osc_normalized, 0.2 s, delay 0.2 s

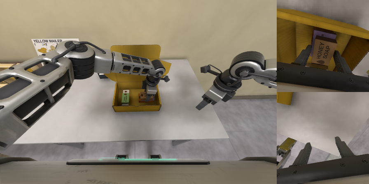R 324 -300 161, 0 0 -100, 64 -77 0, 66. L 433 -51 59, 0 14 -99, -100 -2 0, 61. Base. Head 0 54. Camera 113 0 539, 58 0 -81, 0 -100 0

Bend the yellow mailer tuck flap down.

[0.000, 0.000, 0.000, 0.000, 0.000, 0.000, -0.20, -0.001, -0.002, 0.147, 0.000, 0.000, 0.000, -0.11, 0.000, 0.000, 0.000, 0.000, 0.000]
